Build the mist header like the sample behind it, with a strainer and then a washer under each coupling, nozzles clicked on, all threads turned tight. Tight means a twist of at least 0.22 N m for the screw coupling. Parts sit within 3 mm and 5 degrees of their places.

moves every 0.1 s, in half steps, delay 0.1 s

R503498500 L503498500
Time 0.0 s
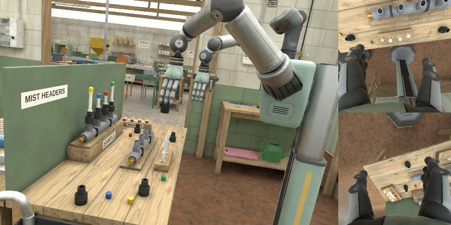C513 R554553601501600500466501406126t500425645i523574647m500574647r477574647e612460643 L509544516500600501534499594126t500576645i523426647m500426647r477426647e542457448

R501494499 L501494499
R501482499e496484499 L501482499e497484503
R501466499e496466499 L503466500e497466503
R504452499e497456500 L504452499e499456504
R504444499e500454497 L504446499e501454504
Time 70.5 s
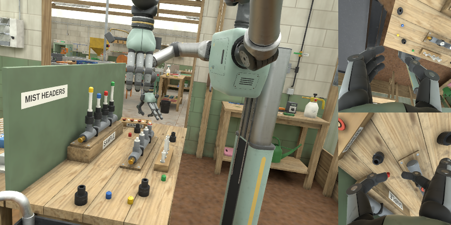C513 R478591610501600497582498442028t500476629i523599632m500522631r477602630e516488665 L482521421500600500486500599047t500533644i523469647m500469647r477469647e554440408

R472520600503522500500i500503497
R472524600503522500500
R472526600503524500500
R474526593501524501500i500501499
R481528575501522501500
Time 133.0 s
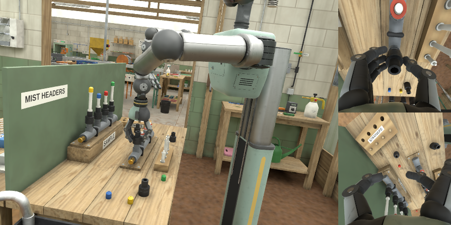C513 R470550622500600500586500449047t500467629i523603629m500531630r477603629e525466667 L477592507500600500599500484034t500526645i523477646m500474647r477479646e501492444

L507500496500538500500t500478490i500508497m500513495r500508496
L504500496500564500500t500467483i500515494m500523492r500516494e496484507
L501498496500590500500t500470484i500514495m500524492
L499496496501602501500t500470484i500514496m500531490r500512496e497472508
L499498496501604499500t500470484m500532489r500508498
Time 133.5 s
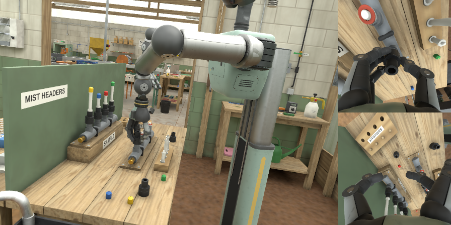C513 R470550622500600500586500449047t500467629i523603629m500531630r477603629e525467667 L477592506500600500568500426031t500519643i523484644m500471647r477488643e500487445

L500498497501604499500
L500496497500604500500m500532489e496472516
L500498497500604500500
L501498499500606500500
L501498499500604500500e496472521
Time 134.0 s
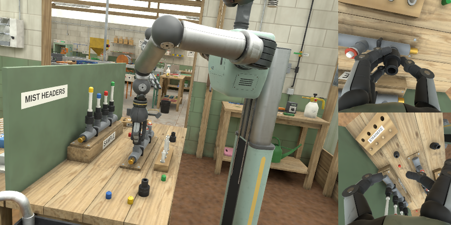C513 R470550622500600500586500449047t500467629i523603629m500531630r477603629e525466667 L476592506500600500476500403030t500519643i523485644m500471647r477489643e499481448

L501498499500604500500
L503498500500604500500
L503498500500604500500e495472530
L504498499500606500500
L506498500500604500500
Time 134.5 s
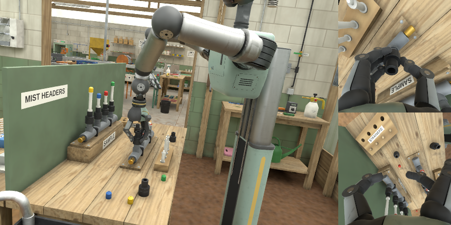C513 R470550622500600500586500449047t500467629i523603629m500531630r477603629e525466667 L475592508500600500406501466030t500519643i523485644m500472647r477489643e499473454

L506498500500604500500e498494510
L507498499501606501500
L507498499501606501500e499504504
L507498499500606500500
L509498497500606500500e499502501
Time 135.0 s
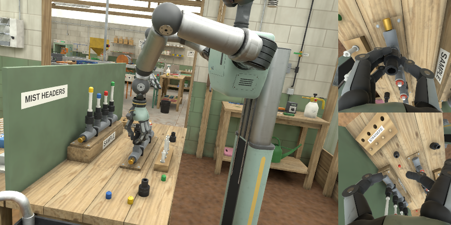C513 R470550622500600500586500449047t500467629i523603629m500531630r477603629e525466667 L475592509501600500419500558031t500520643i523485644m500471647r477492643e498471457

L507498496501606501500t500470485i500513494m500533488r500503498e500502500
L509498494501608501500r500499500e500502500
L507498493501610501500i500516493r500494503e500498503
L504498493501610501500e500502500
L500500494501610501500t500471485m500529489r500502499e500506494
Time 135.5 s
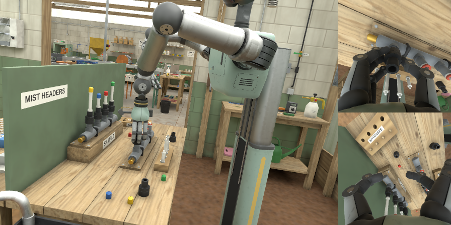C513 R471550622500600500586500449047t500467629i523603629m500531630r477603629e525466667 L477592509500600500502500600030t500520643i523484644m500472647r477493642e498471456

L506500494500610500500t500470485i500514495m500531489r500505498e500500497
L503500494501610501500
L501500496503608500500i500518493m500530489r500501499
L504500493501602499500
L501500499503566500500
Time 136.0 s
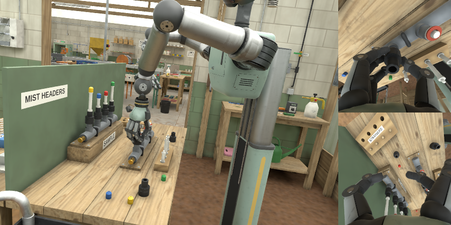C513 R470550621500600500586500449047t500467629i523603629m500531630r477603629e525466667 L478592508500600499583500556030t500520643i523480645m500473647r477497640e499467458

L501500501501528501500
hold
hold
L499500499501502499500t500477490i500513495m500524492
L497500497t500492497i500505498m500508498
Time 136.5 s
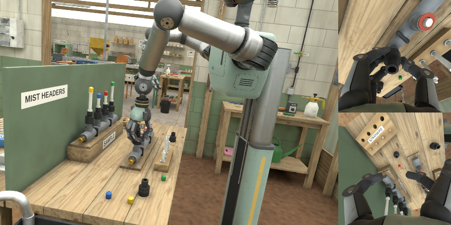C513 R470550622500600500586500449047t500467629i523603629m500531630r477603629e525466667 L477592508500600500588500547030t500520643i523482645m500472647r477497640e499467459

L496500496500500500500t500501500i500499500m500499500
L494500497r500499500
L494498494500500500500i500498500m500499500r500498500
L494492494501498501500t500499499m500499500
L496468496t500501499i500497500m500497500r500495501
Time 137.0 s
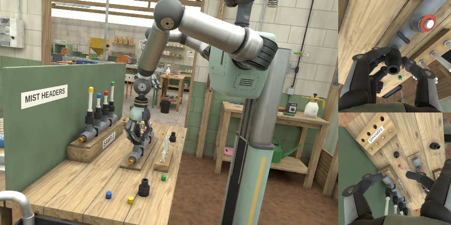C513 R470550622500600500586500449047t500467629i523603629m500531630r477603629e525466667 L477592508500600500588500548036t500524644i523480645m500471647r477497639e499467459

L497444494499496501500t500505500i500492501m500494500r500484504
L500434494500486500500t500508500i500490501m500494499r500473505
L506440492500470500500t500508501i500491502m500497500r500477506
L513458476500440500500t500505501
L522476456499412499500m500502500
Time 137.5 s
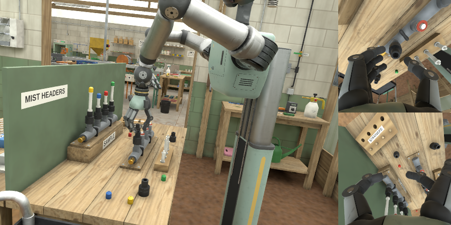C513 R470550622500600500586500449047t500467629i523603629m500531630r477603629e525466667 L477577505500600500573500568049t500532645i523470646m500465647r477471646e503458452

L529488438499398499500e520506435
L533492431499396501500m500503500
L536494425499396501500r500499500
L540494421500396500500
L540496418500398500500
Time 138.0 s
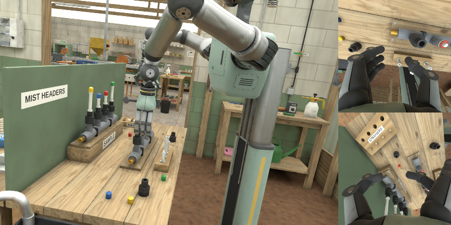C513 R470550622500600500586500449047t500467629i523603629m500531630r477603629e525466667 L486575487500600500485500599047t500533645i523469647m500468647r477469647e512461431

L540498418499400499500e553530417
L539498417499400499500e560534419
L542500414497396500500e569528419
L543500413497396500500e574522427
L540502416500400500500e578518437
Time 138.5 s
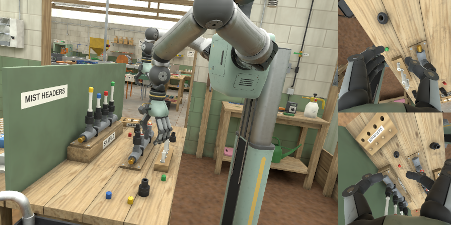C513 R470550621500600500586500449047t500467629i523603629m500531630r477603629e525466667 L497575464500600500410500544047t500533645i523469647m500468647r477469647e531468408

L540502416500398500500
L542502414499396499500
L542504414499398499500
L539504417497398500500
L537504418497396500500e585528470
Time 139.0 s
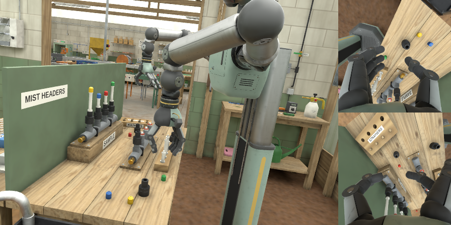C513 R470550621500600500586500449047t500467629i523603629m500531630r477603629e525466667 L508577440500600500413500451047t500533645i523469647m500468647r477469647e556477394

L536504423499398501500e586530477
L535506430500400500500
L533508434499398499500
L527508442499400499500
L522510454499410499500
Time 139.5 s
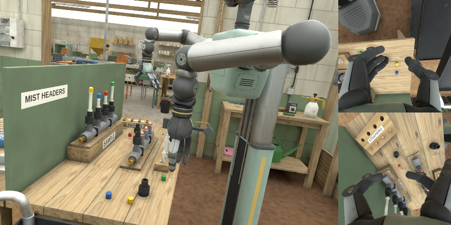C513 R471550621500600500586500449047t500467629i523603629m500531630r477603629e525466667 L517579421500600500490501400047t500533645i523469647m500468647r477469647e578486389

L513506473499446501500
L504500493499482501500
hold
hold
hold
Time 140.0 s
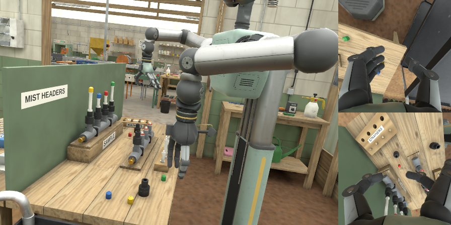C513 R470550621500600500586500449047t500467629i523603629m500531630r477603629e525466667 L518580418500600500515500401047t500533645i523469647m500468647r477469647e582487389

hold
L504500501
hold
hold
L501498501
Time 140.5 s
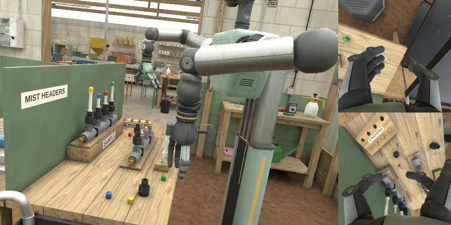C513 R470550621500600500586500449047t500467629i523603629m500531630r477603629e525466667 L519580418500600500514500401047t500533645i523469647m500468647r477469647e582487389

hold
hold
B499497497
B496487490
B491474479
